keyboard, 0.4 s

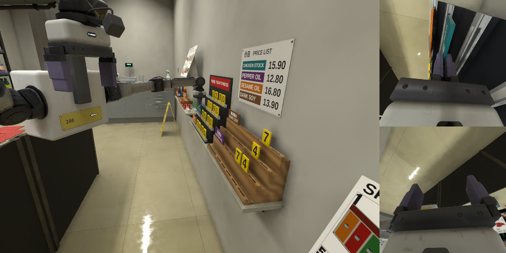R -205 33 374, 0 100 0, -38 0 -93, 94. L 81 274 1412, 0 100 0, 99 0 17, 5. Base. Camera 454, 1 31 95, 100 -2 0

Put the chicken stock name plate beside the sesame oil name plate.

L> d2 f14
